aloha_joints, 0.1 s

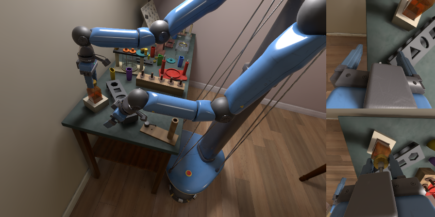R joints -7 46 47 0 -93 19, 683 -146 921, 0 0 -100, -21 -98 0, 45. L joints -13 11 87 17 -67 -21, 587 36 862, 43 -37 -82, -55 -83 9, 94. Torso joints 728. Base. Camera 552 532 1439, -26 -65 -71, -97 21 15
[-0.230, 0.184, 1.516, 0.293, -1.166, -0.373, 1.00, -0.115, 0.802, 0.816, 0.001, -1.614, 0.326, 0.48, 0.728, 0.000, 0.000, 0.000]

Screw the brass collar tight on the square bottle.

[-0.306, 0.238, 1.400, 0.353, -1.016, -0.474, 1.00, -0.114, 0.802, 0.818, 0.003, -1.618, -0.145, 0.48, 0.728, 0.000, 0.000, 0.000]
